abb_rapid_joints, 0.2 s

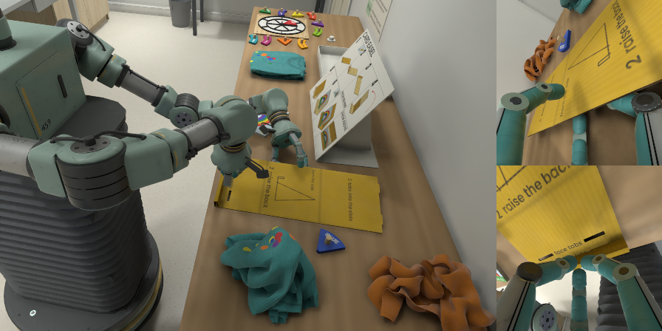R joints 101 18 -102 80 -89 83 1, 543 -2 73, -7 31 -95, -85 -52 -10, 7, tips 0 -12 146, 10 5 147, -10 6 147. L joints 51 8 6 56 -143 97 143, 715 116 30, 42 -84 -34, -85 -24 -47, 40, tips 0 28 147, 24 -14 146, -24 -13 146. Torso joints 220. Base. Camera 654 -645 693, -8 74 -67, 98 16 7
T_ROB_R: MoveAbsJ [101.0,17.9,-102.2,79.9,-88.9,82.9,1.2], vmax, fine, tool0;
T_ROB_R: g_MoveTo 6.7;
T_ROB_R: Set_thumb [0.0,-11.6,146.3];
T_ROB_R: Set_index [9.6,5.4,146.8];
T_ROB_R: Set_middle [-9.9,5.8,146.7];
T_ROB_L: MoveAbsJ [51.1,7.7,5.8,55.6,-143.4,96.6,142.9], vmax, fine, tool0;
T_ROB_L: g_MoveTo 39.9;
T_ROB_L: Set_thumb [0.0,27.9,146.8];
T_ROB_L: Set_index [24.1,-14.3,146.5];
T_ROB_L: Set_middle [-24.5,-13.5,146.5];
Set_torso [219.7];
Set_base [0.0,0.0,0.0];

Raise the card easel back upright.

T_ROB_R: MoveAbsJ [96.8,23.9,-97.7,82.6,-88.1,75.5,-13.4], vmax, fine, tool0;
T_ROB_R: g_MoveTo 0.0;
T_ROB_R: Set_thumb [0.0,-7.6,146.3];
T_ROB_R: Set_index [4.6,2.3,146.8];
T_ROB_R: Set_middle [-5.9,2.8,146.7];
T_ROB_L: g_MoveTo 40.2;
T_ROB_L: Set_thumb [0.0,27.5,146.8];
T_ROB_L: Set_index [24.8,-14.0,146.6];
T_ROB_L: Set_middle [-24.5,-13.6,146.4];
